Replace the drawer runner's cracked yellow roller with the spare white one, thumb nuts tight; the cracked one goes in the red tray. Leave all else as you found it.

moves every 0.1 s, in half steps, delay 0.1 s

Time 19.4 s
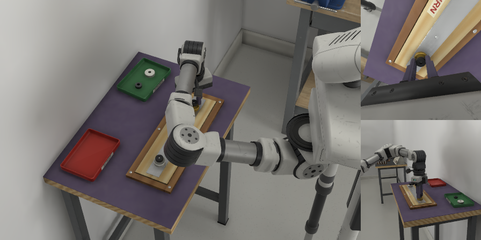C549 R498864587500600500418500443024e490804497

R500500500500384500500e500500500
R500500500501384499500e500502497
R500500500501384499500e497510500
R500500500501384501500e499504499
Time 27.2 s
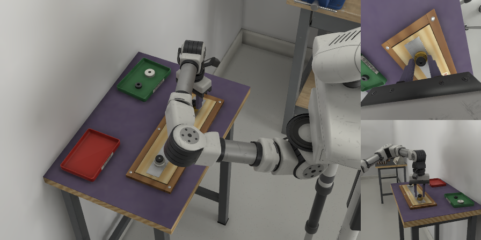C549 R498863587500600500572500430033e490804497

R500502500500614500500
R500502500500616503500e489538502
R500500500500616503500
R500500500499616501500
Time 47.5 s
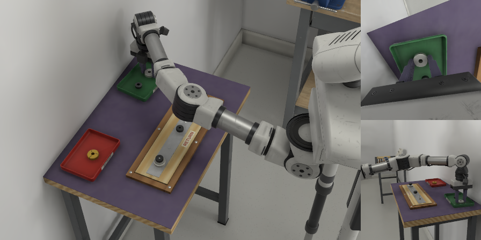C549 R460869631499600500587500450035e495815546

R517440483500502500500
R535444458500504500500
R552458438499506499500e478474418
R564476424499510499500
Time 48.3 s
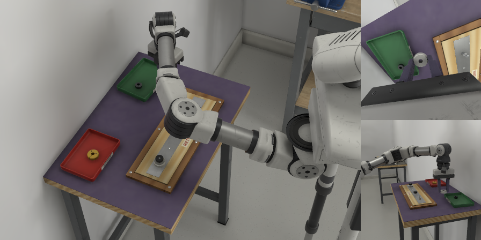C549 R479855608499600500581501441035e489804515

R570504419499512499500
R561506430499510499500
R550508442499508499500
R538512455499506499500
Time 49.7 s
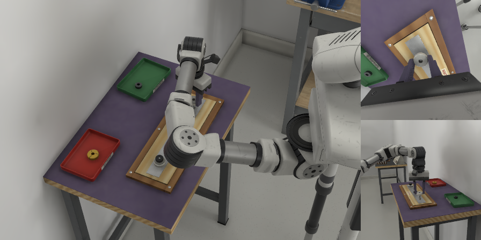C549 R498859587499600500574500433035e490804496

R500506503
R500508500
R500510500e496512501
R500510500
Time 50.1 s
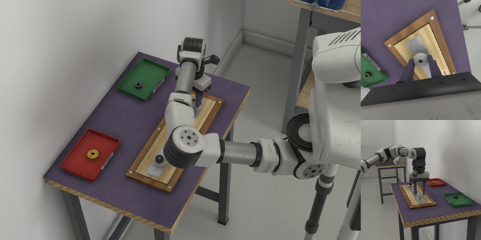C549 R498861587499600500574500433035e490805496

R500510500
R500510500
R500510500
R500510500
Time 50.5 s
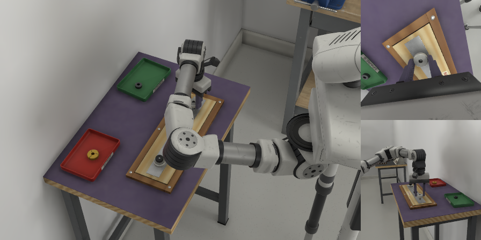C549 R498863587499600500574500433035e489806496

R500510500
R500510500
R500512500
R500512500
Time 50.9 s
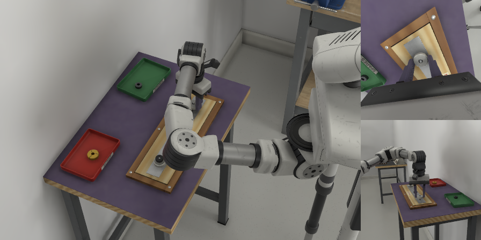C549 R498865587499600500574500433035e489807496

R499510499
R499510499
R500508500
hold
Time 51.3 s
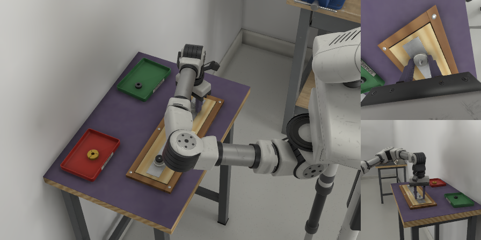C549 R498867587500600500574500433035e489808496

hold
R500500500500500500515
hold
hold
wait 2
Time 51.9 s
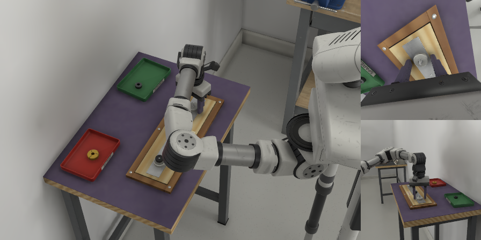C549 R498867587500600500574500433050e489808496

R500484500
R499468499
R495460491
R491464478
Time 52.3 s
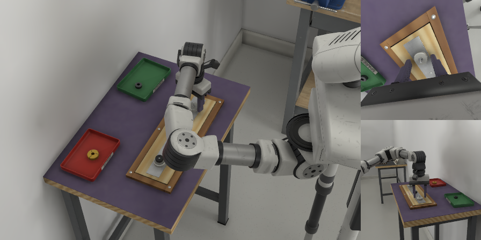C549 R497862587499600500574501433050e490805495

R477474451
R466486426500500500494
R461498417
R463508423e518520427
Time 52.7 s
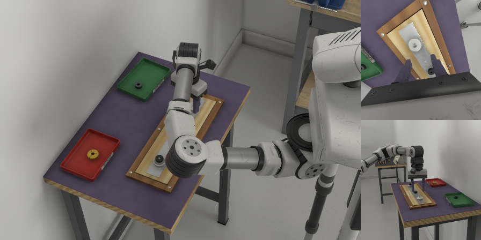C549 R492858575499600501574501433050e493805481

R471516443497500500500
R481520463
R491518481
R496514493
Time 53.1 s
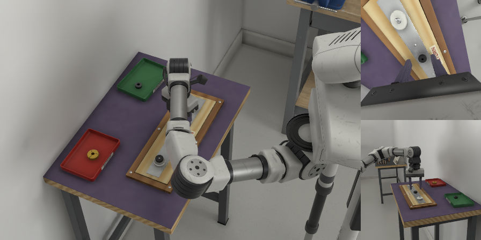C549 R486861564500600500574500433050e495808474

R499508499
hold
hold
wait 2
R500506500500500500494
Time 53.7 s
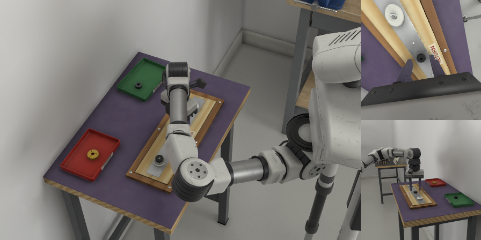C549 R486862564500600499574500433044e495809473

R501514499
R501518499
R499518499
R499514499
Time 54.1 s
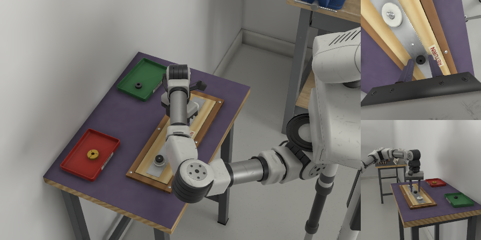C549 R486866564500600499574500433038e495810473

R500510500
hold
hold
R500500500500500500474
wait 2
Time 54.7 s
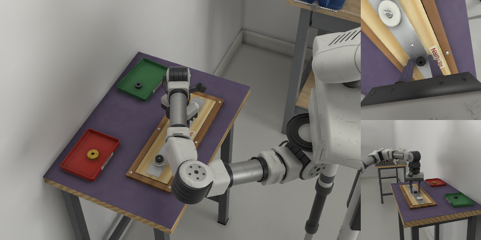C549 R486867564500600499574500433038e495811473

hold
hold
hold
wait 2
R500488500
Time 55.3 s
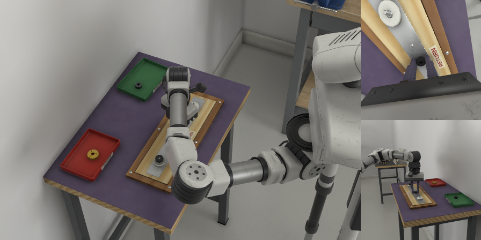C549 R486867564500600499574500433023e495811473

R503474503
R509462516
R518458535
R529468560
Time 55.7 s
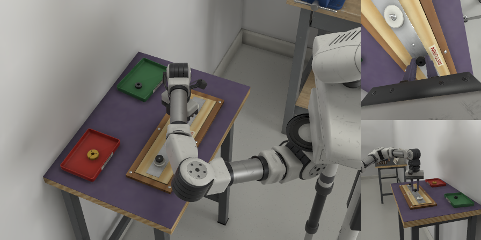C549 R488861566500600500574500433023e495807476

R538482579e479486575
R537494577
R532502563
R523504547
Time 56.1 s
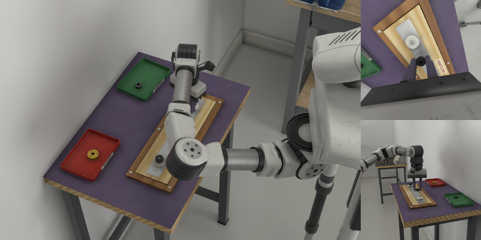C549 R495858581500600499574500433023e491804492

R516506534
R510508520
R505508509
R501504504
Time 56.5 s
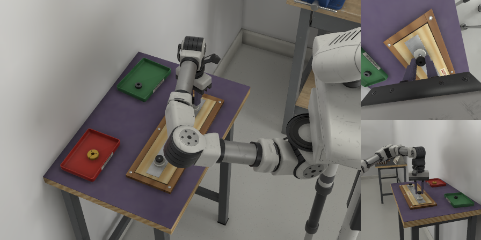C549 R498859587499600499574500433023e490804497

R500502500501500499500
R500500500
hold
hold
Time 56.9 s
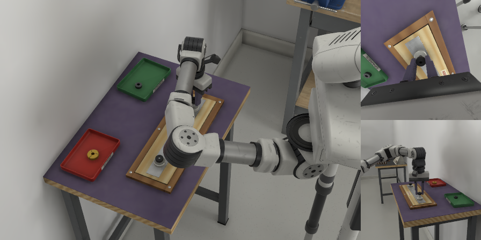C549 R498859587500600500574500433023e490804496

hold
R500502500
R499504501
R499506501
R500508500
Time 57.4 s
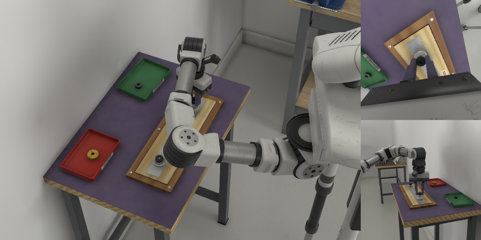C549 R498860587500600500574500433023e490804497

R500510500
R499510499
R500510500
R500510500
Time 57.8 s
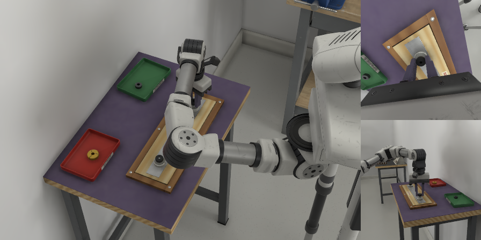C549 R498862587500600500574500433023e490805496

R500508500
R500500500
hold
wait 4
R500500500500548500500
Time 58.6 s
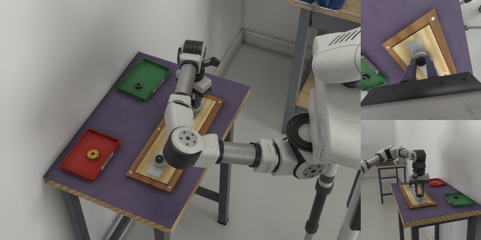C549 R498863587500600500574500433023e490805496

R500502500499596501500
R500502500499614501500
R500502500499614501500
R500502500499616501500e491534502
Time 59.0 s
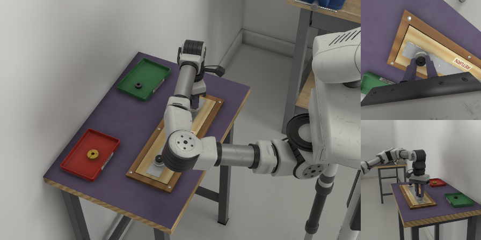C549 R498863587500600500508500400023e488811497

R500502500499618501500
R500500500499618501500
R500500500499616501500
R500502500499616501500
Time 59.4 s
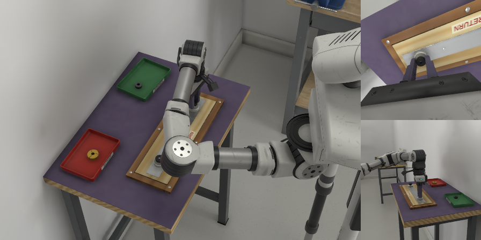C549 R498863587500600500430500429023e487817498

R500502500499616501500e500498500
R500502500499616501500
R499502499497616503500
R499502499497618503500e501492501
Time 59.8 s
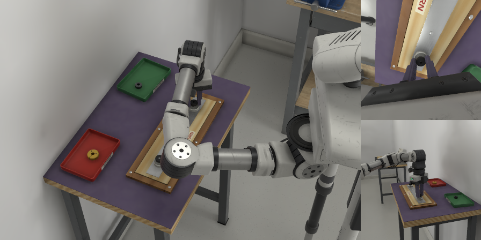C549 R498863587500600500400500506023e486819498

R500502500499616501500e503484497
R500502500499616501500
R499502499499616501500
R500502500499616501500e501492499
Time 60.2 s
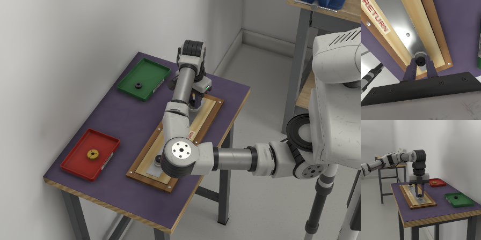C549 R498863587500600500439500579023e486819498

R500502500499616501500
R500502500499618501500
R500502500499618501500e499506501
R500502500499616501500e503482497
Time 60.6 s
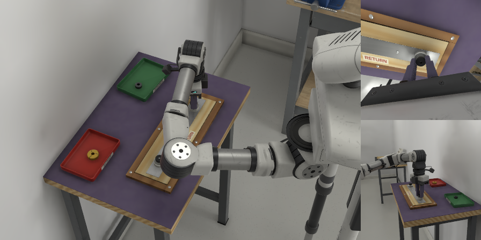C549 R498863587500600500520500598023e486819498

R500502500499616501500
R499502499499616501500
R499502499499610501510
R500502500499570501500
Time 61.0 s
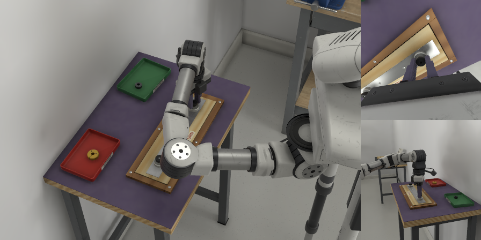C549 R498863587500600500586500551023e486820498

hold
R500502500500504503500
hold
R499498499500500500500
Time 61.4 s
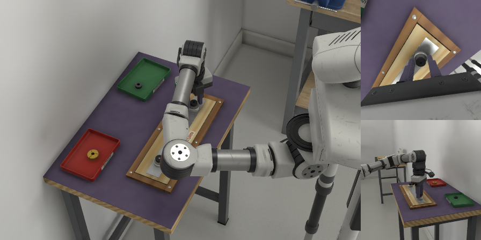C549 R498863587499600500592501540033e486820498

hold
hold
hold
R501500501500452500500
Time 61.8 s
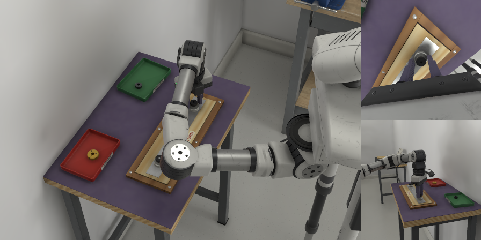C549 R498863587500600500592500540033e486820498

R501500501500404500500
R500500500501384499500
R500500500503384500500
R500500500501384499500
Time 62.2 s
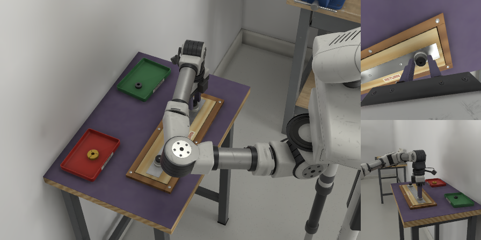C549 R498863587499600500538500592033e487815497

R500500500501384499500
R500500500501384499500
R500500500500384500500
R500500500500384500500
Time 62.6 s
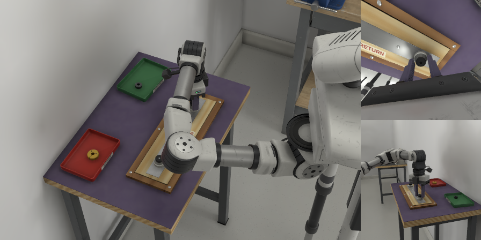C549 R498863587500600500455500590033e488809497

R500500500501384499500
R500500500501384499500
R500500500501384501500e504488499
R500500500501384501500e500500500
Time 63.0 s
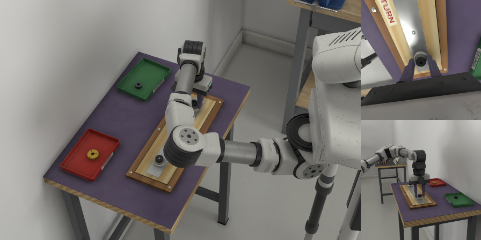C549 R498863587499600500403499525033e490803497

R500500500501384499500
R500500500501382499500e499504499
R500500500501384499500
R500500500501384499500e500502500
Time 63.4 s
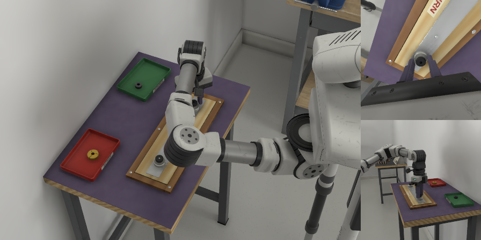C549 R498863587500600500417500444033e490803496

R500500500500384500500e499504501
R501500501500384500500
R500500500500384500500e499502501
R500498500501384501500e499502499
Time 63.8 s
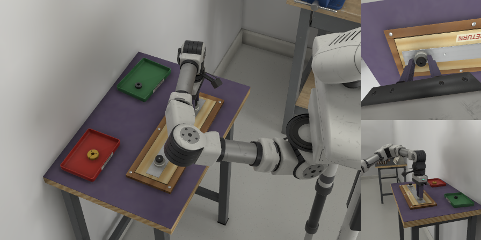C549 R498863587500600500488500401033e490803497

R500502500501384501500e500498497
R499500499500382500500e500500500
R500500500501390499479
R500500500501432499500e503494500
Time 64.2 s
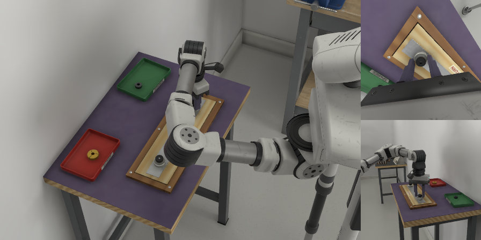C549 R498863587500600500566500425033e491802496

R500500500500474500500
R500500500
hold
hold
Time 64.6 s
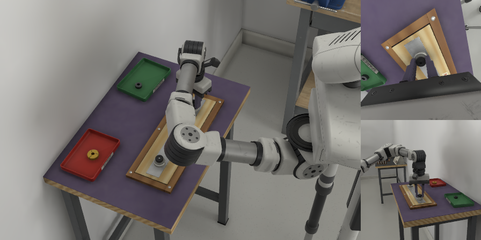C549 R498863587500600500574500433024e491802496

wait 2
R500500500500548500500
R500500500500596500500
R500500500499616501500
R500500500499616501500
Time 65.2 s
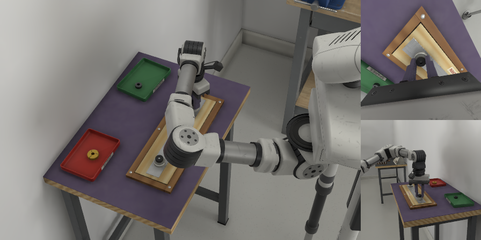C549 R498863587500600500538500408024e489806496

R500500500499616501500e489538502
R500500500499616501500
R500500500497616500500
R500500500497616500500
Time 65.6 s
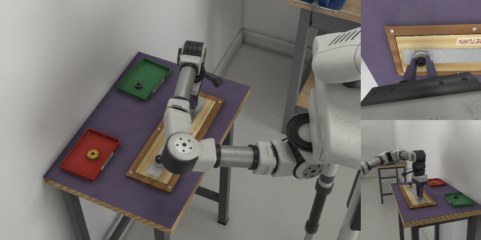C549 R498863587500600500456500410024e487814497

R500500500499616501500
R500500500499616501500
R500500500499616501500
R500500500499618501500e500498500
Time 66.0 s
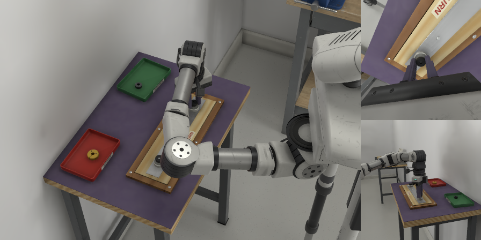C549 R498863587500600500403500474024e486819498

R500500500499618501500
R500500500500616503500
R500500500500616503500e500500500
R500500500499616501500e503482497
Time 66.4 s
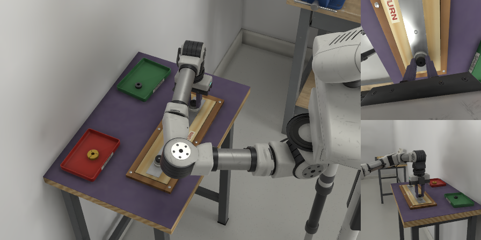C549 R498863587500600500417500556024e486819498

R500500500499616501500
R500500500499616501500
R500500500499618501500e500498497
R500500500499618501500e503486497
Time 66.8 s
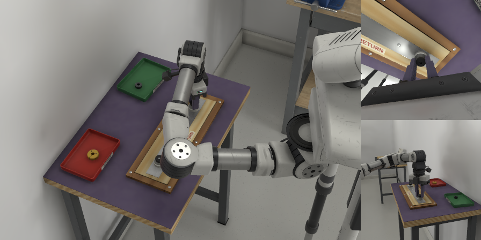C549 R498864587500600500488500599024e486818498

R500500500499616501500
R500500500499616501500
R500500500499616501500e501490501
R500500500499608501510
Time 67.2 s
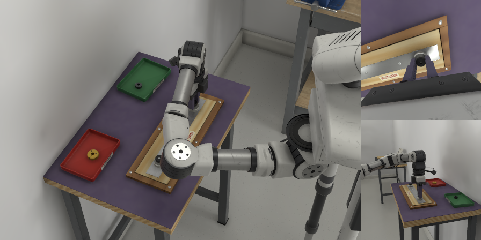C549 R498864587500600500567500574024e486818498

R500500500499570501500
hold
hold
hold
